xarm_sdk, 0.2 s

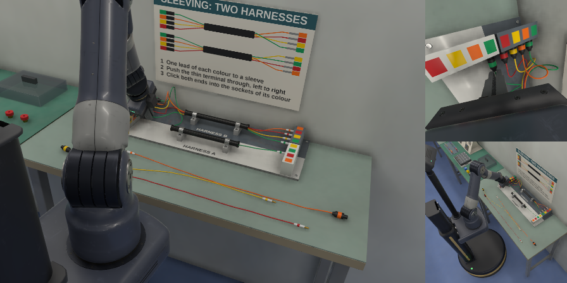R 547 219 41, 50 6 -86, 86 9 50, 5. Base. Camera -381 -430 691, 76 34 -55, 44 -89 6
arm.set_servo_cartesian([546.8, 219.0, 41.2, 149.8, -0.5, 96.3])
arm.set_gripper_position(37)
base.move(0.0, 0.0, 0.0)

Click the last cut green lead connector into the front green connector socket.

arm.set_servo_cartesian([547.2, 221.5, 40.5, 149.8, -0.6, 96.4])
arm.set_gripper_position(57)
base.move(0.0, 0.1, 0.0)
